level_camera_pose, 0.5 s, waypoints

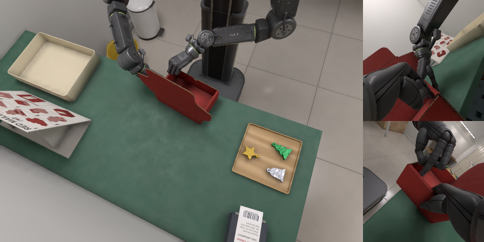R -175 837 488, 0 100 0, 92 0 -39, 3, tips 14 49 101, 18 66 105, 4 64 104, -10 62 102, -23 69 92. L -122 783 519, -46 83 -32, 68 56 47, 0, tips 18 -37 68, 16 -34 102, 5 -36 62, -8 -34 55, -19 -32 50. Base. Camera 869, -9 93 35, 100 9 0
R456709372500600500592500461003t500500500i500500500m500500500r500500500l500500500 L470696380454583468568556547000t500500500i500500500m500500500r500500500l500500500 B500500500

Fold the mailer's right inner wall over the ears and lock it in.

R453709363500600500596500473000t502528478i499476494m500488497r500497500l500501500 L463694370459583462561556556000t500500501i499494503
